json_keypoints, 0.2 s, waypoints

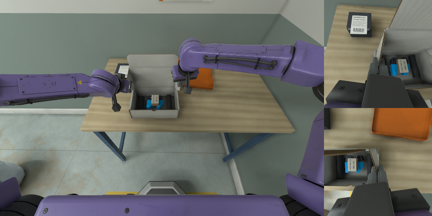R 568 -87 178, 37 4 -93, 18 -98 3, 6. L 564 161 166, 70 -11 -71, -19 -98 -3, 6. Base. Head 0 54. Camera 122 0 601, 58 0 -81, 0 -100 0
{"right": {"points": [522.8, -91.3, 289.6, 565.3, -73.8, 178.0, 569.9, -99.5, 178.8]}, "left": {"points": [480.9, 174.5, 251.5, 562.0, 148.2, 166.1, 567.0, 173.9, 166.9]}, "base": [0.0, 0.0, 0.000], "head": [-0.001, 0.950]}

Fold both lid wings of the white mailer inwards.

{"right": {"points": [502.0, -76.2, 277.0, 557.6, -64.3, 170.7, 557.8, -87.9, 170.8]}, "left": {"points": [464.1, 152.6, 232.8, 556.4, 138.8, 156.4, 557.0, 163.0, 156.6]}, "base": [0.2, 0.0, -0.001]}
